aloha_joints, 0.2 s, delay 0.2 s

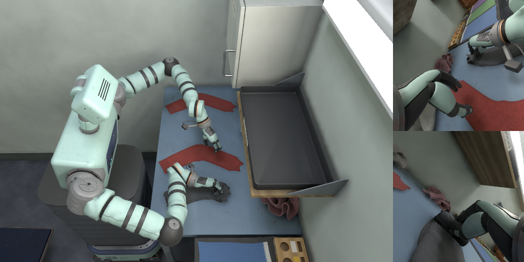R joints 78 37 -88 110 49 -143 167, 561 -103 27, 63 -23 -75, 70 -26 67, 1, tips 14 31 105, 18 45 106, 4 44 106. L joints 90 63 -73 113 87 -62 50, 530 86 92, 0 1 -100, -72 69 0, 43, tips 13 -12 105, 17 -67 105, 3 -67 105. Torso joints 166. Base. Camera 485 -621 1072, -2 63 -77, 100 0 -2
[1.564, 1.093, -1.277, 1.977, 1.516, -1.074, 0.881, 0.53, 0.013, -0.012, 0.105, 0.017, -0.067, 0.105, 0.003, -0.067, 0.105, 1.356, 0.637, -1.541, 1.928, 0.851, -2.495, 2.914, 0.02, 0.014, 0.031, 0.105, 0.018, 0.045, 0.106, 0.004, 0.044, 0.106, 0.166, 0.000, 0.000, 0.000]

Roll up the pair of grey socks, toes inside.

[1.566, 1.094, -1.276, 1.979, 1.518, -1.075, 0.882, 0.54, 0.013, -0.012, 0.105, 0.017, -0.067, 0.105, 0.003, -0.067, 0.105, 1.307, 0.626, -1.489, 1.941, 0.821, -2.524, 2.879, 0.05, 0.013, 0.026, 0.105, 0.018, 0.053, 0.105, 0.003, 0.054, 0.105, 0.166, 0.000, 0.000, 0.000]
